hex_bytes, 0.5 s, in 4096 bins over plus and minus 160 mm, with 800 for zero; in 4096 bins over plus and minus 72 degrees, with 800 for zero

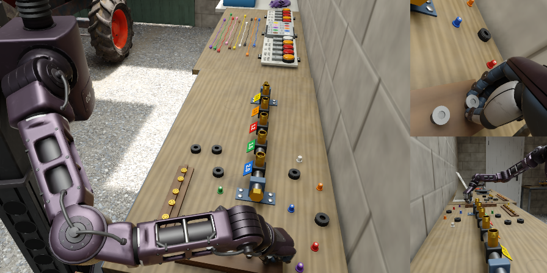R 145 617 385, 0 100 0, 89 0 46, 7, tips 12 28 105, 21 49 106, 5 45 104, -8 34 51, -18 34 45. Base. Camera 1495, 0 60 80, 100 0 0

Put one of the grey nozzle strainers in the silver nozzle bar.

893857643800800800FFF800800800800800800800800800800800800800800800800800800
